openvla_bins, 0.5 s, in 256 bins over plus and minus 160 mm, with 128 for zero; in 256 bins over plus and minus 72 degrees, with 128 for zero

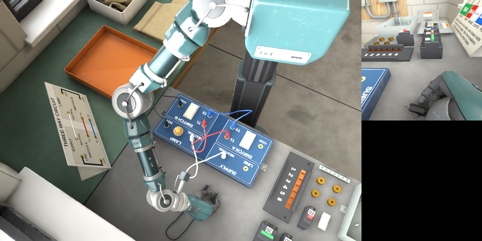R 114 274 1082, 48 -9 87, 72 60 -34, 11, tips 17 28 124, 15 65 125, 6 44 74, -10 40 66, -22 39 60. Base. Camera 1113, -5 -43 -90

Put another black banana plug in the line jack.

128 128 129 128 128 128 0 128 134 128 128 122 128 128 128 128 128 128 128 128 128 128 128 128 128
